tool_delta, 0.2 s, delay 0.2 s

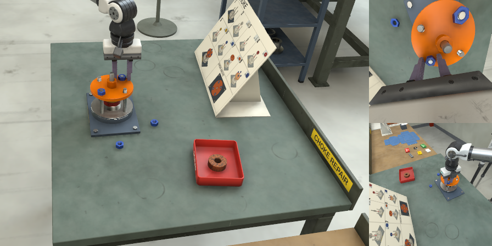R -122 777 1179, 0 100 0, -98 0 -20, 31. Base. Camera 896, 6 62 78, 100 -10 0

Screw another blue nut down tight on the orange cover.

R500500500500500499469 B500500500
